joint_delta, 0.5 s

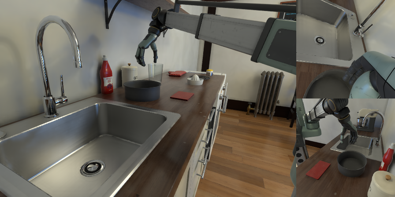R joints 82 103 205 213 27 -103 -91, 225 -764 1106, -17 -8 -98, 95 24 -19, 56, tips 15 11 124, 21 82 126, 4 82 125, -12 83 122. Torso joints 626. Camera 485 56 1178, -29 -91 -30, -96 30 1

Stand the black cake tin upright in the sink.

R402460509508419496406482t500516499i500490500m500495500r500495500
